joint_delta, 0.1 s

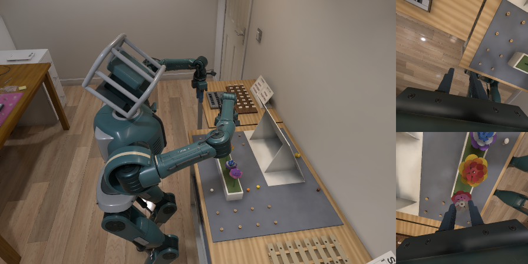R joints 99 -9 -95 65 -79 88 -47, 453 122 178, 0 0 -100, -86 -50 0, 29. L joints 101 82 -86 113 -83 103 -139, 369 401 221, 0 0 -100, 17 -99 0, 37. Torso joints 388. Base. Camera 174 -807 1000, 12 76 -64, 99 -14 2

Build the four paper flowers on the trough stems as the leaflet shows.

R496500497501498497500497 B500500500
